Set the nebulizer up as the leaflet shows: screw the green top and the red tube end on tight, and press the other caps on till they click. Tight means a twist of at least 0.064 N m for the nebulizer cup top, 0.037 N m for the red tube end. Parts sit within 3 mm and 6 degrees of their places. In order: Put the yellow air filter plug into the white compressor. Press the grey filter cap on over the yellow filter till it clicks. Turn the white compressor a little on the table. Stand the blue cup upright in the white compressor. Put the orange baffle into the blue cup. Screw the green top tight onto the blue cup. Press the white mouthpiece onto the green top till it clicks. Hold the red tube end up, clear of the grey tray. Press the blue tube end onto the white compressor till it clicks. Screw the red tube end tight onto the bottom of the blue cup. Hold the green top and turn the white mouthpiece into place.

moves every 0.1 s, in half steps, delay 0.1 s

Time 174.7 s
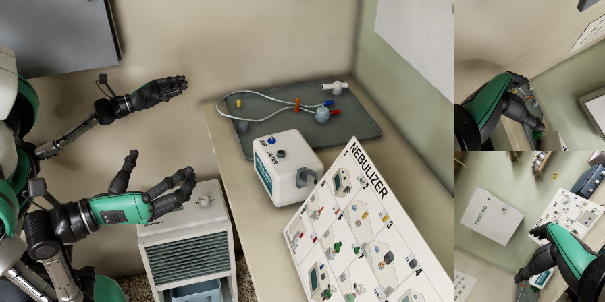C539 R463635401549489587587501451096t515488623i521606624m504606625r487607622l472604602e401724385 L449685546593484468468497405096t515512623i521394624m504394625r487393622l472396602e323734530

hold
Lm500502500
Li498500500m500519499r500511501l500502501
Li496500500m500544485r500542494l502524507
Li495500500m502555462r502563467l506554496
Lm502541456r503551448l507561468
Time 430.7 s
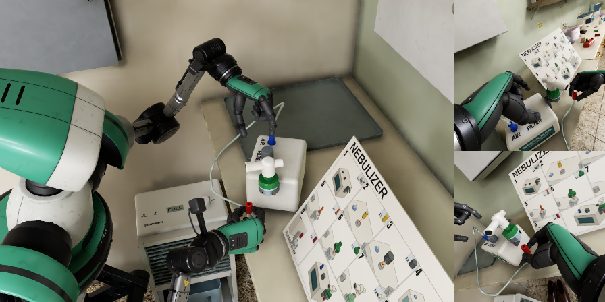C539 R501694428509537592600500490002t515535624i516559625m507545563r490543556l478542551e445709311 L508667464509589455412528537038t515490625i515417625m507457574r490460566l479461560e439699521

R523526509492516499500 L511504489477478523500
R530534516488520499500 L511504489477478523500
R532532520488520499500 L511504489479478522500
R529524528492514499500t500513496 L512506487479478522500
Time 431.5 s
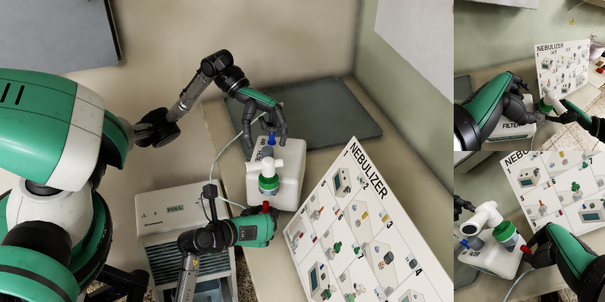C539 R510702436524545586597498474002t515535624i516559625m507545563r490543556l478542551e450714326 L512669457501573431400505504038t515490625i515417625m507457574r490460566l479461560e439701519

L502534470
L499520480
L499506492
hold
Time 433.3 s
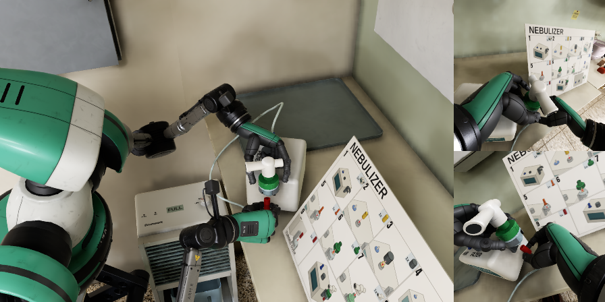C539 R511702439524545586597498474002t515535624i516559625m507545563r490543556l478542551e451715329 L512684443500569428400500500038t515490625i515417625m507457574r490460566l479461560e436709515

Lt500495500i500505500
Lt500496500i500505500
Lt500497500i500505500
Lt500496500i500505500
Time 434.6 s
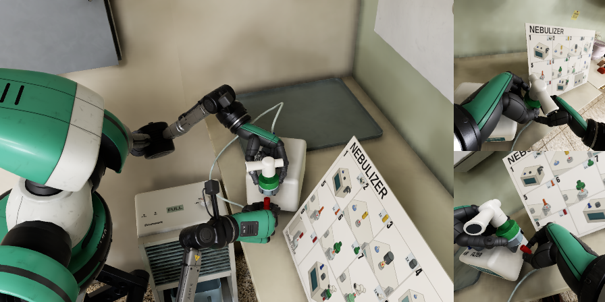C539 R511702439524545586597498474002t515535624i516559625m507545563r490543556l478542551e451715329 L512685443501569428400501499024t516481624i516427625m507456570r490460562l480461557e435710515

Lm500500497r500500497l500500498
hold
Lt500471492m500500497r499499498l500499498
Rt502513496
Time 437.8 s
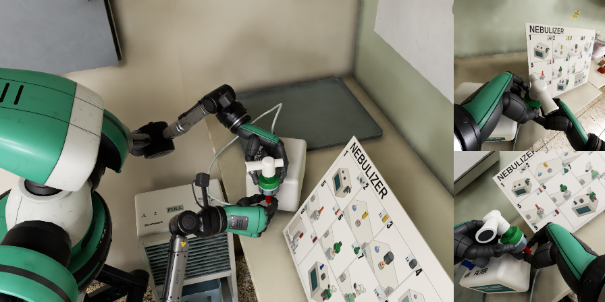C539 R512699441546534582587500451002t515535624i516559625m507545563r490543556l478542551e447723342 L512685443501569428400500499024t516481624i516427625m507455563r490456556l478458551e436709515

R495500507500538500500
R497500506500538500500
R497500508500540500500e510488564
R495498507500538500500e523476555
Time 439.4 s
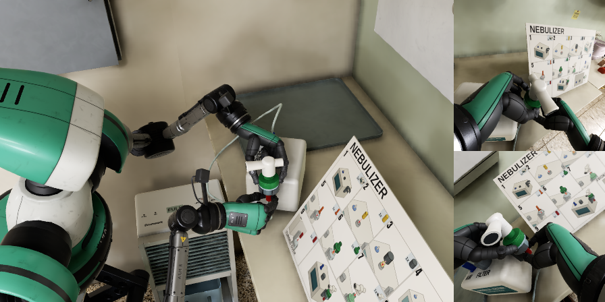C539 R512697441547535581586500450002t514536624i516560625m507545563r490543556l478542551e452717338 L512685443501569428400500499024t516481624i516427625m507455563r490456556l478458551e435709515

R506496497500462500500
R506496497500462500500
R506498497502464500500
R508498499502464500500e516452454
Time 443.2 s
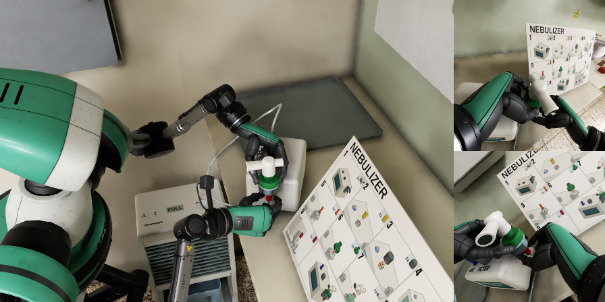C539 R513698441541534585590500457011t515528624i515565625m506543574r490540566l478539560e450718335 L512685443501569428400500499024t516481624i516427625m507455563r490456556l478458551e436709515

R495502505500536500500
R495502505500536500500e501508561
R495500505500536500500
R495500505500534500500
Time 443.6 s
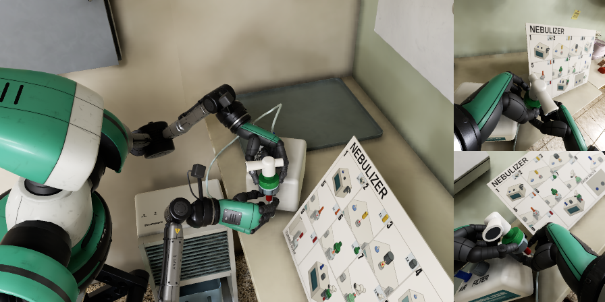C539 R512698441561534572576500435011t515528624i515565625m506543574r490540566l478539560e450721347 L512685443501569428400500499024t516481624i516427625m507455563r490456556l478458551e435709515

R498500504500522500500
R500500502
hold
Rt500503500i500498500
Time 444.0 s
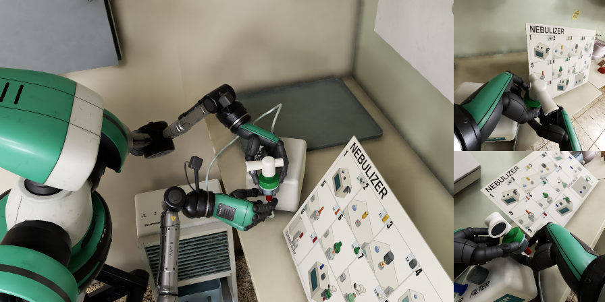C539 R512698441570534563567500426011t515528624i515565625m506543574r490540566l478539560e449721355 L512685443501569428400500499024t516481624i516427625m507455563r490456556l478458551e435709515

Rt500505500i501496500
Rt500505500
Rt500505500i501496500
Rt500505500i500496500
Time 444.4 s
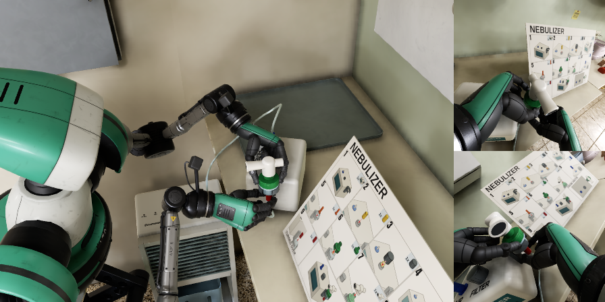C539 R512698442570534563567500426005t515533625i516562625m506543574r490540566l478539560e449721355 L512685443501569428400500499024t516481624i516427625m507455563r490456556l478458551e435709515

Rt500505500i499500500
Rt500505498i500495498
Rt501514495i502486495m500500497r500501498l501501498
Rt502521491i504478491r500500497
Rt502523491i504478491m500500497r500500497l501500497
R500500500500498500500i504478491m500500497r500500497l501500497
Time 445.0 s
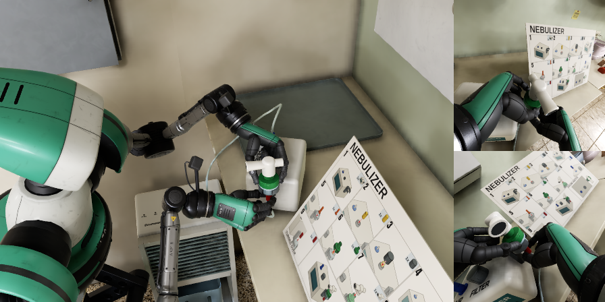C539 R512698442570534563567500426001t515536624i516560625m507544572r490540564l479539558e449721355 L512685443501569428400500499024t516481624i516427625m507455563r490456556l478458551e435709515

R502500496500486500500m500500497r500500497
R505500495500472500500m500500497r500500497l500500498
R505500495500464500500m500500497r500500497l500500498e506494436
R507500495500462500500
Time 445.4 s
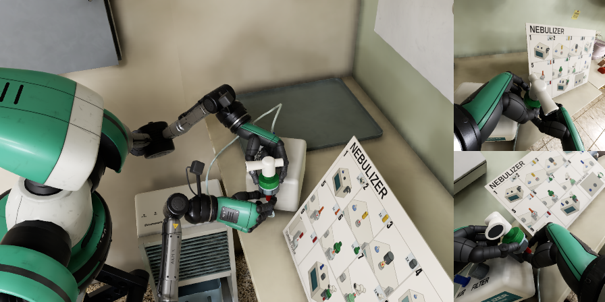C539 R512698441561534572576500435001t515536624i516559625m507544568r490540560l479539555e449721351 L512685443501569428400500499024t516481624i516427625m507455563r490456556l478458551e435709515

R507500495500462500500m500500497r500501497l500501498
R506500497500462500500
R506500497500464500500t502523490m500500497l500501498
R506500497500464500500
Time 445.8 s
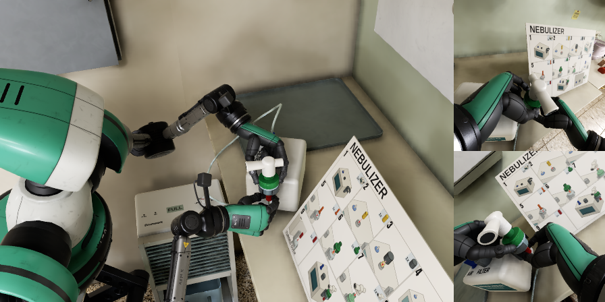C539 R512698441543534584589500454001t516536624i516559625m507544565r490541558l479540553e450719338 L512685443501569428400500499024t516481624i516427625m507455563r490456556l478458551e436710515

R506500497500462500500m500501498r500501499l500501499e511464443
R508500497500462500500
R508500499500462500500
R508500499500462502500r499501499
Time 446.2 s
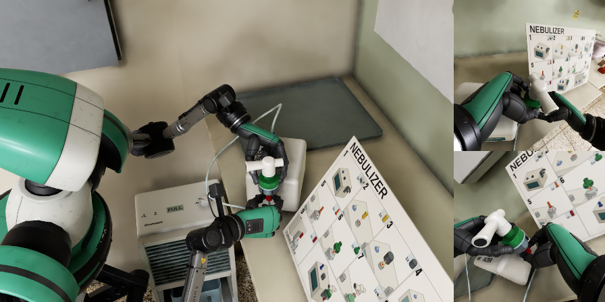C539 R513698441520534592598500479001t516536624i516559625m507545563r490542556l478541551e452713327 L512685443501569428400500499024t516481624i516427625m507455563r490456556l478458551e436709515

R506500499500462502500
R506502501500462500500
R506502501500462500500
R506500499500466500500e533408474
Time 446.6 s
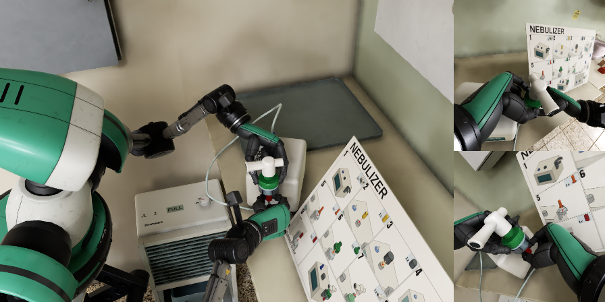C539 R513698441492534594600500509001t517536624i516558624m507545563r490542556l478541551e456703319 L512685443501569428400500499024t516481624i516427625m507455563r490456556l478458551e435709515

R506500497500478500500 Le501506494
hold
R504500497
hold
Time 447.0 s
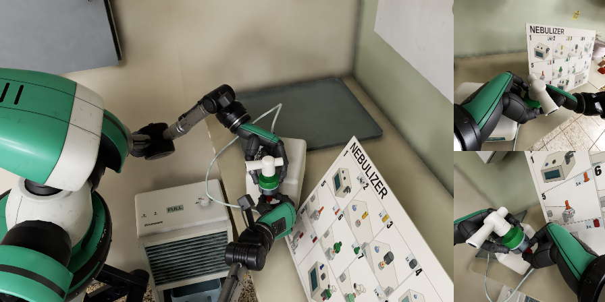C539 R513698441480534592598499521000t517536624i516557624m507545563r490542556l478541551e461690316 L512685443501569428400501499024t517481624i516427625m507455563r490456556l478458551e436710514

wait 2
Rt500512496i502490497 Lt498472493
Rt499500500i500499500
Rt500499500i500501500 Lt498473493i503528491
Rt500499500i499501500
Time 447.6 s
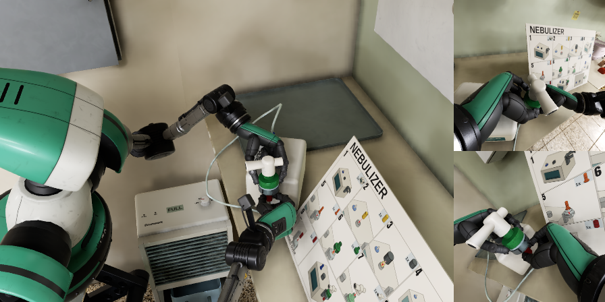C539 R513698441480534592598499521001t516535624i516558625m507545563r490542556l478541551e461690316 L512685443501569428400501499024t516481624i516428625m507455563r490456556l478458551e436710514

Rt501500499i500502499
R500502498t501499499i500502499
Rt500499499i500503500 Lt498474493i502527492
Ri500501500
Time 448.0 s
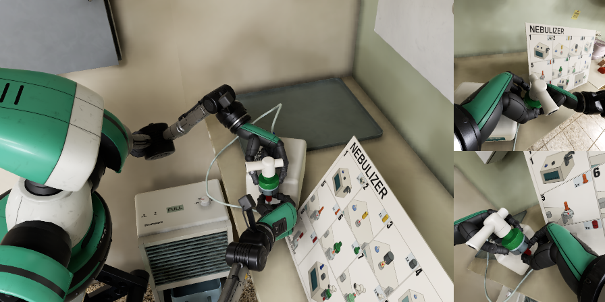C539 R514698441480534592598499521006t517531625i516560624m507545563r490542556l478541551e461690316 L512685443501569428400500499024t516481624i517428625m507455563r490456556l478458551e436710514

R498502502498508502500 L500506498
R494502501498524500500i500499500 L500504498
R492500499500536500500t500499500i500500501m500500502r500499502l500500502 L500502498
R494498497500542500500t499498501i499502501m500497504r501497503l500499504
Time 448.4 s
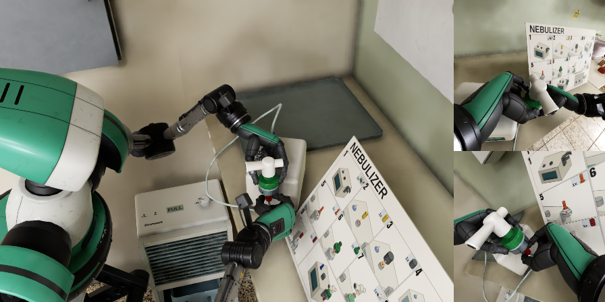C539 R513698441486535593599500515007t516530624i516561624m507545563r490542556l478541551e459695316 L512685443501569428400500499024t516481624i518428625m507455563r490456556l478458551e436710514

R494498499500542500500
R494498503500542498500t499499500m500498504r500498503l501499503
R494500503500542498500i500501500m499501506r500501505l501499503
R494500503500540500500i500501500l501499503
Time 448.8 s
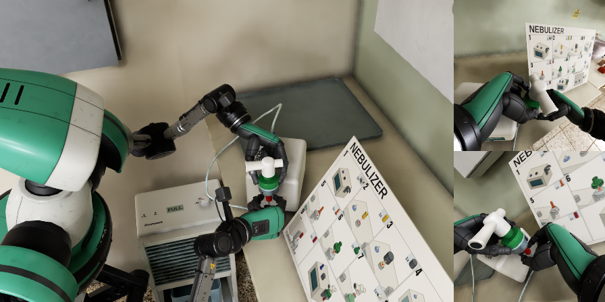C539 R513698440513535593599500486009t516529625i515563625m507542567r490539559l478540555e453710324 L512685443500569428400500499024t515481624i518427625m507455563r490456556l478458551e436710514

R494498503502532500500i500501500m500501503r500501503l501499503e493528543 Lt501474493
Rm500500502r500500502l500500502
R498500502500506500500m500500502r500500502
Rr500500502l500500501
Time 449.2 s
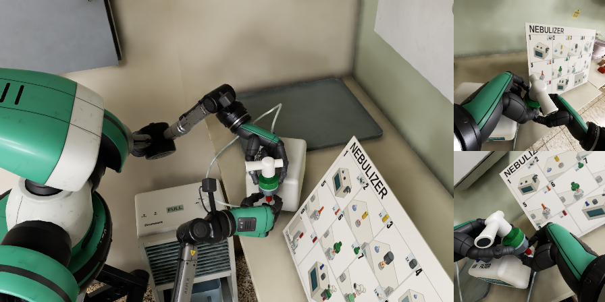C539 R512697441533534588594500465010t515529624i515565625m506543572r490540564l479539559e451716332 L512685443500569428400500499024t515481624i518427625m507455563r490456556l478458551e436710514

Rt499504500i500496500m500501502
hold
Rt500504500i500496500
Rt500503500i500496500
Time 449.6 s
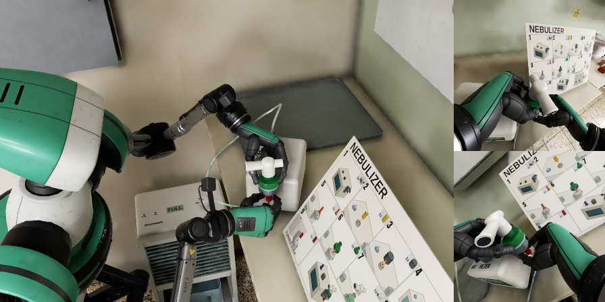C539 R512698441534534588593500464006t515531624i515562625m506543574r490540566l479539560e451717332 L512685443500569428400500499024t515481624i518428625m507455563r490456556l478458551e436710514

Rt500503500i500497500
Rt500503500i500501500
Rt501504499i501494498
Rt502513495i503484494m500500497r500500498l500500498
Rt502522491i504476490r500500497l501500497 Lt502474494
Rt502523490i504475489m500500497
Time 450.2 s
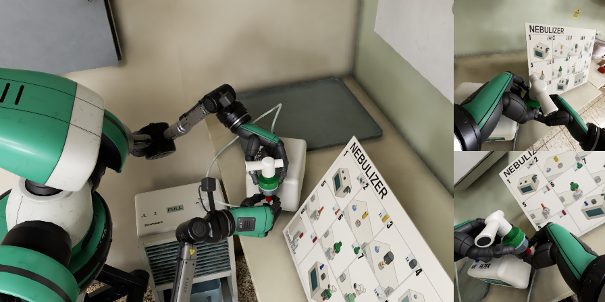C539 R512698441534534588593500464003t515534624i516560625m506544574r490540566l479539560e451717332 L512685443500569428400500499024t515481624i518428626m507455563r490456556l478458551e436710514

R502498500500492500500t502522491m500500497r500500497l501501497
R504498500500480498500i498476489m500500497r500500497
R504498497500472500500m500500497l500500498
R504500497500468500500t503522491m500500497r500500497l500500498
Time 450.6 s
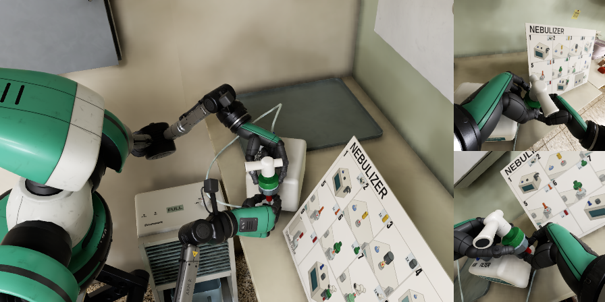C539 R513698441528534590595500470000t516536624i519558625m506544569r490540561l479540556e451715330 L512685443501569428400500499025t516482625i518428625m507455563r490456556l478458551e436710514

R506502499500468500500
R506502499500468500500i504478490m500500497r500501497l500501498
R506502499500468502500e521446462
R506502499500466502500t503524490m500500497l500501498
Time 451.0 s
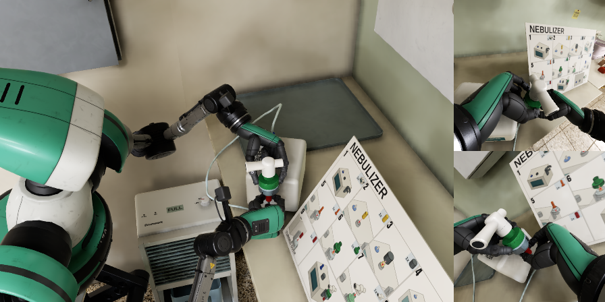C539 R513698441508534594600500492001t516535624i516557625m506544566r491540559l479540553e453709323 L513685443500569428400500499025t517481625i518428625m507455563r490456556l478458551e436710514

R506500497500474500500i503479491m500501498r499501499
hold
hold
Ri504481492r500501499l500501499
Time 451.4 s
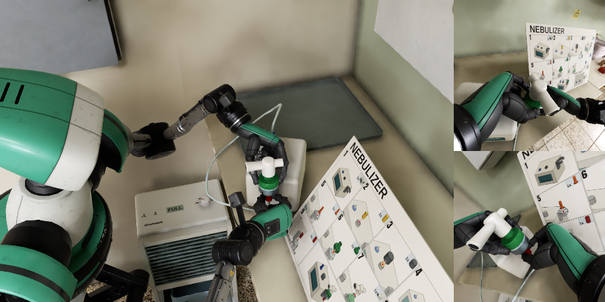C539 R514698441492534594600500509002t516534624i516556624m507545563r490542557l478541552e457700318 L513685443501569428400500499025t517482625i518428625m507455563r490456556l478458551e436710514

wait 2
Rt501513496i502490497
Rt500499500i499500500r500500501l500499501
Ri500501500
Rt500499500i500501500
Rt500499500i500502500
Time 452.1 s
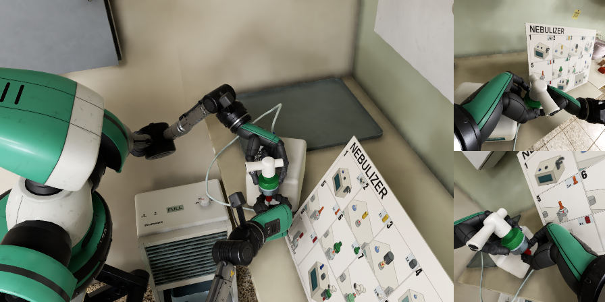C539 R514698441492534594600500509004t516532625i516558625m507545563r490542556l478541551e457699318 L513685443501569428400500499025t517482625i518428625m507455563r490456556l478458551e436710514

Rt500498500i499502500
Rt499495499i499507500m500500502r500499502l501499502
Rm500499507l501498503
Rt499498500m500500505r500498506l501499505
Rm500500503r500499505
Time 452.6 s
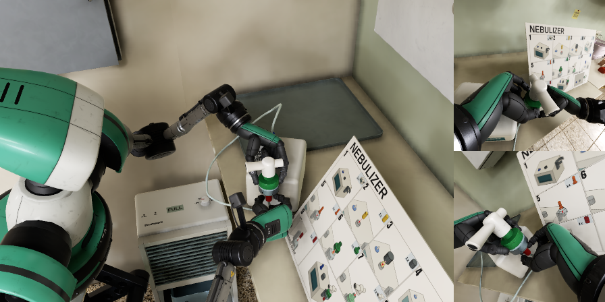C539 R514698440492534594600500509012t516527624i515564625m507544566r490541559l478540553e457699318 L513685443501569428400500499025t517482625i518428625m507455563r490456556l478458551e436710514

R499498490i500501500m500500502l500500503
R501498472r500500502l500499502
R491502463500504500500t500506500i500497501m500499505r500500503l500499503 L500502498500506500500
R470506468496514500500 L500502498500514500500
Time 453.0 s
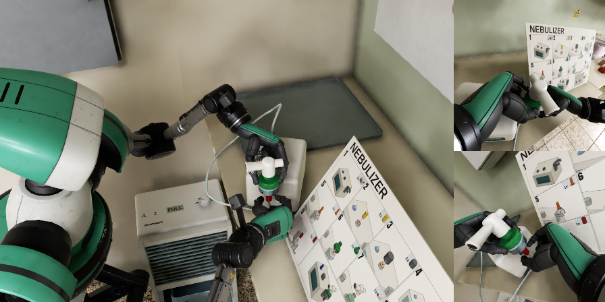C539 R514698438492534594600500509014t515527624i515567625m507544570r490540564l478539558e456699315 L513685443501569428400500499025t517482625i518428625m507455563r490456556l478458551e436710514

R447510487494526501500i500496500 L502502498500522500500
R435510506494534501500t500505500i501493500e467566526 L502502498500526500500
R429512519494536501500e476568547 L502502498500526500500
R430510526494538499500t499504500i500494500e484564565 L502502498500526500500
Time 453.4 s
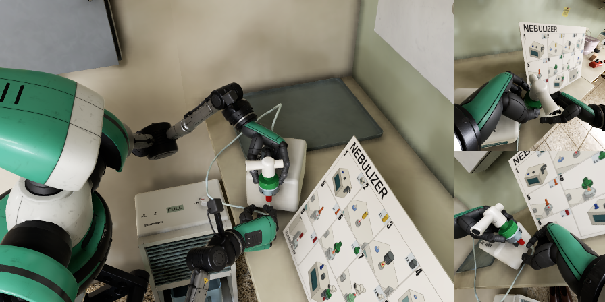C539 R505700434506538592600500493005t515533624i516562626m507543574r490540566l478539560e449708315 L513685443491569428401500512025t517481625i517428625m507455563r490456556l478458551e438709514

R437512533492538501500t499505500i500493500 L500502498500524500500
R444514541492538503500t500505500i501494500 L500500498500522500500
R455516551492538503500t500505500i501494499 L500500498500516500500t501486498i500514497
R465516558492538503500t500502500 Lt500501500i500501500
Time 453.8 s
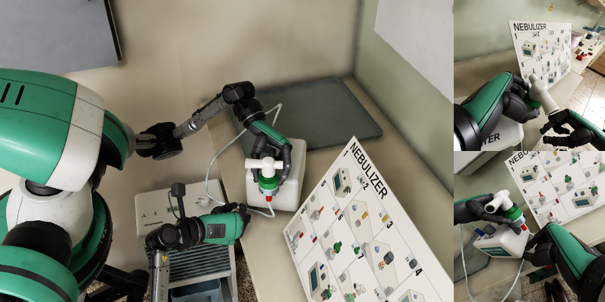C539 R493703440529543586595500467000t515539625i516554626m507543574r490540566l478539560e447720331 L513685443480569431404500528024t517481625i517428626m507455563r490456556l478458551e442708512

R478516562492536503500t501508498i502490497m500500499r500500499l501501499e505514624 L498500500500504500500i500499500
R494516562494534503500t501509497i502489497m500500497r500500497l501500497e510496612 Lt500501500i501499500
R507512555494528503500t501505498i501494498l501500497e521478593 Lt500502500i501499500
R514508546496522503500m500500497r500500497l500500497e525468574 Lt500503500i501499500
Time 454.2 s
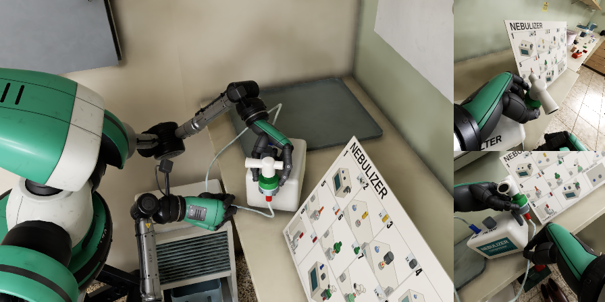C539 R490707452549547573583500444000t515540625i518551626m507543573r490540565l479539559e448723355 L513685443477569432405500532028t517483625i517425626m507455563r490456556l478458551e443708512

R512506532498516502500t500504498i500496498m500500497r500500497e522472549 Lt499507500i499492500m500501504r500502503l500502503
R506502515r500501498l500501498 Lt499505500i498492500m500500506r500501503l500501503
R502500502i500496499m500501498r500501498 Lt499503500i498495500m500500506r500502506l501502506
Lt499500500m500500506l500500504
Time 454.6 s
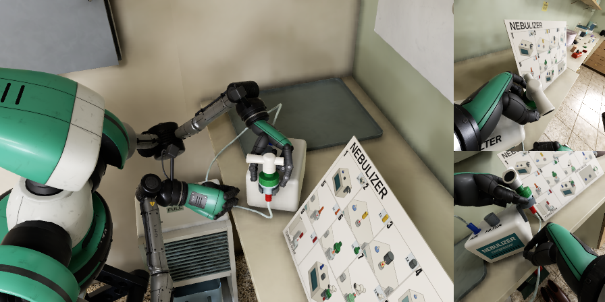C539 R492708459557549566576500435000t515540624i517551625m507543569r490540561l479539556e452718366 L513685443477569432405500532036t516488625i517418626m507456567r490458558l478459553e443708512

Li499501500m499501505r499500504l500500503
Lr500500502l500500502
Rt501504499 Lm500500502r500500502
L503494506
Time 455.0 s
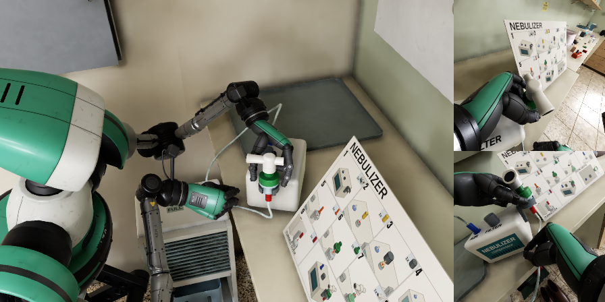C539 R492708459557549566576500435000t514540624i517551625m507544568r490541560l479540555e452718366 L513685443477569432405500532036t516489625i515418626m506457573r490459563l478460557e443708512

L507484521r500501502l501500501
Ri501497499 L510470533
L513462540
R504500499 L513454540l500501501
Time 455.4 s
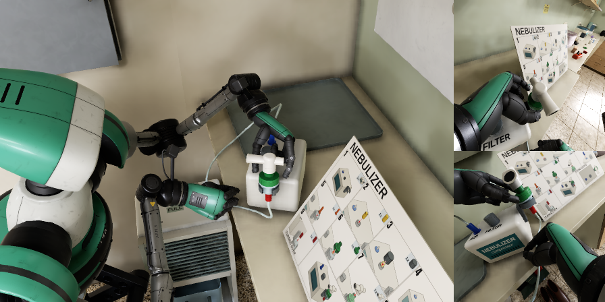C539 R492708459557550566576500435000t515539624i517550625m507544568r490541560l479540555e452718366 L514681448477569432405500532036t516489625i515418626m506456574r490460566l479460559e444706512

R512500498t500503499i500499500m500500501r500500501e511490495 L513448540
R519500496m500500502l500500501e517484492 L512448536
R519498494t500504498i500498499r500500501e519482490 L510456530
R515500494500498500500i501497499e518484486 L506472519
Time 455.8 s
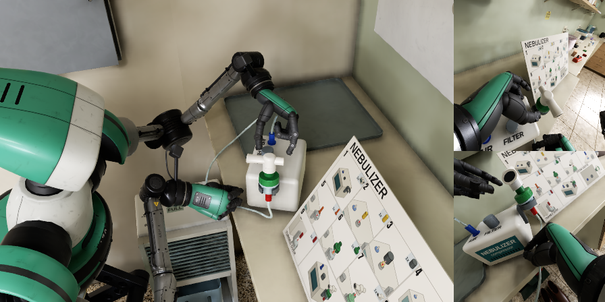C539 R495708458557550566576500435000t514539624i517551626m507544569r490541561l479540555e453717365 L517671456477569432405500532036t516489625i515418626m506456574r490460566l478461560e449700514

R511500491500494500500m500500499e519484478
R509498491500490500500t501504499r499500499l500500499e515488474
R509498489500490500500
R513498490500490500500
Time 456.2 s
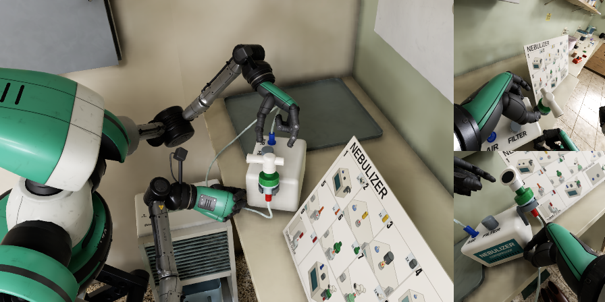C539 R497708457553550569579500439000t514539624i518549625m507544569r490541561l478540555e457714361 L517668458477569432405500532036t516489625i515418626m506456574r490460566l478461560e450697514

R516498488500490500500
R516498488500490500500t501505498
R516498488500490500500i500501500
R517500490500490500500
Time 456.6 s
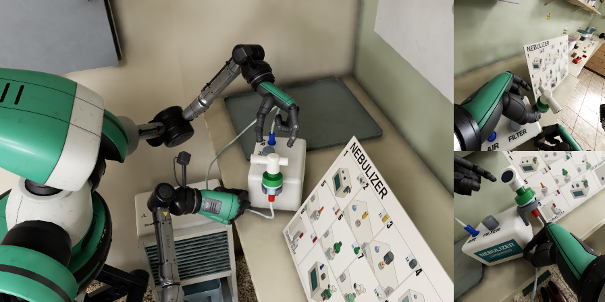C539 R498708455548550572583500445000t514538624i518548625m507544568r490541561l478540555e458713355 L517668458477569432405500532036t516489625i515418626m506456574r490460566l478461560e450697514

R517500490500490500500t500505498
R515500490500492500500 L502500500
Rt500505498i500502500
Rt501504499
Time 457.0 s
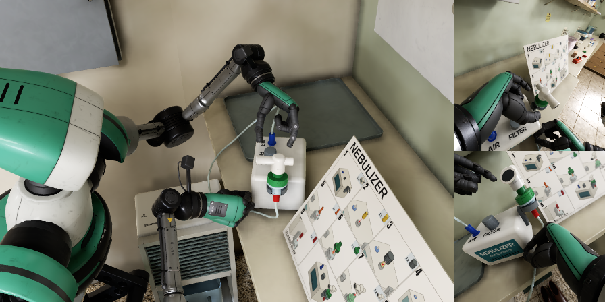C539 R500708454543550575587500450000t514537624i518548624m507544568r490541561l478540555e458713350 L517668458477569432405500532036t516489625i515418626m506456574r490460566l478461560e450697514

Ri500502501
Ri500502501
hold
hold
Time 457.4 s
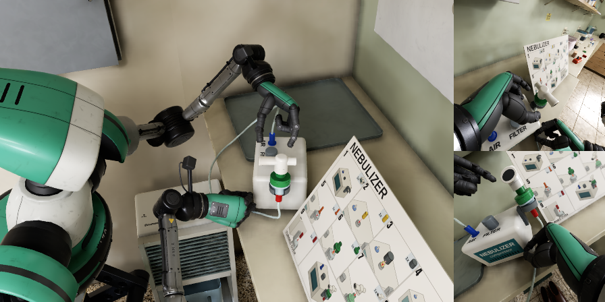C539 R501708454543550575587500450000t514538623i518550625m507544568r490541561l478540555e458713350 L518668457477569432405500532036t516489625i515418626m506456574r490460566l478461560e450697514

hold
hold
R502500500
hold
R502500500500498500500
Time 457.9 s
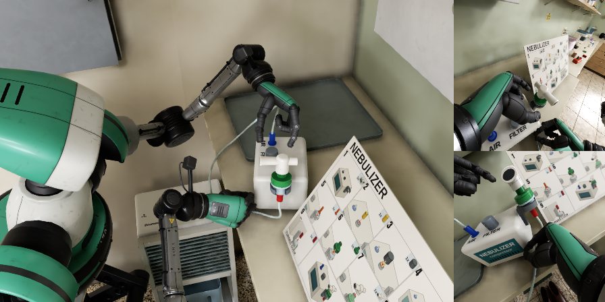C539 R501708454543550575587500450000t514539623i518550625m507544568r490541561l478540555e458713350 L518668457477569432405500532036t516489625i515418626m506456574r490460566l478461560e450697514

R506500497500494500500
R509500495500492500500
R511500493500492500500
R513498494500492500500
